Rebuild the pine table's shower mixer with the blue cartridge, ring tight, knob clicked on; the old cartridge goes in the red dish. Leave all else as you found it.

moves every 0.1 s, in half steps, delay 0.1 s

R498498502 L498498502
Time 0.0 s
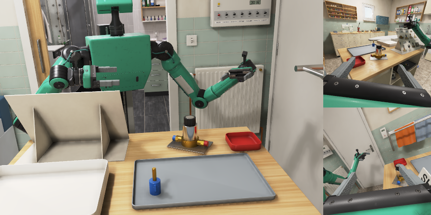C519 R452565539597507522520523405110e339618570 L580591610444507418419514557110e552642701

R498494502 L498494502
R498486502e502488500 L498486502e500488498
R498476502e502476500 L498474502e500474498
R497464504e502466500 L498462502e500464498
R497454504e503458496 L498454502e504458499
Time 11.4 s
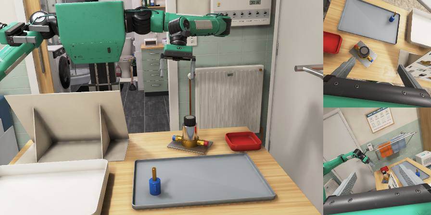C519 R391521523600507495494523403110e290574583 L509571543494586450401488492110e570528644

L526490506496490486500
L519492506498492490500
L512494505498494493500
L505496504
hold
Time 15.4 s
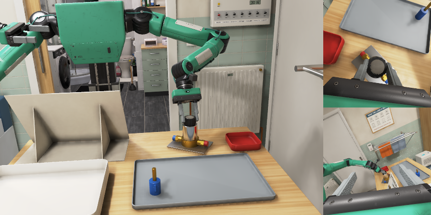C519 R391521523600507495494523403110e290575583 L519612528508585448401500484044e565546633

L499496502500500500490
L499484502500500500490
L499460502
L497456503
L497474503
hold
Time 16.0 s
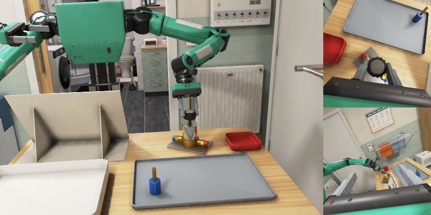C519 R391521523600507495494523403110e290574583 L519606528508585448401500484045e565544634

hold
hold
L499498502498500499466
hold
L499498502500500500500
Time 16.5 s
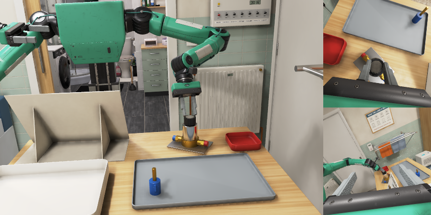C519 R391521523600507495494523403110e290575583 L519606528509585448401500484020e565544634

hold
L499498502500500500540
L499498502500500500540
L499498504500500500540
L499498504500500500540
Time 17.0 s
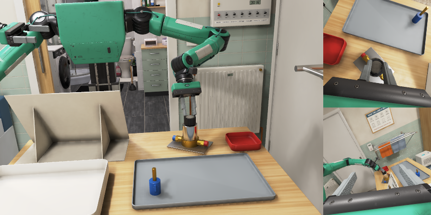C519 R391521523600507495494523403110e290575583 L519606528509585448401500484027e565544634

L499498502500500500524
hold
L499500502
L499518502
L499540502e495512493
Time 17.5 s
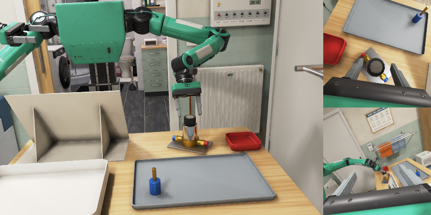C519 R391521523600507495494523403110e290575583 L519606528509585448401500484070e565544634

L499532502
L500510503
hold
hold
L499498502500500500460
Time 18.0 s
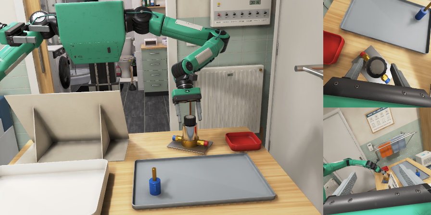C519 R391521523600507495494523403110e290574583 L519612528508585448401500484070e565546633

L499498502500500500460
L499498502500500500460
L499498502500500500460
L499494502498500499490
L499476502498500499490
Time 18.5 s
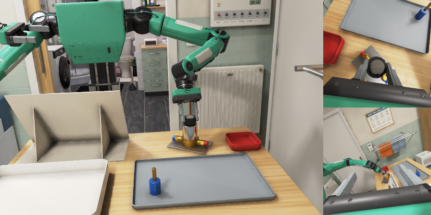C519 R391521523600507495494523403110e290574583 L519612528508585448401500484044e565546633

L499456502500500500490
L499462502
L497484503
hold
hold
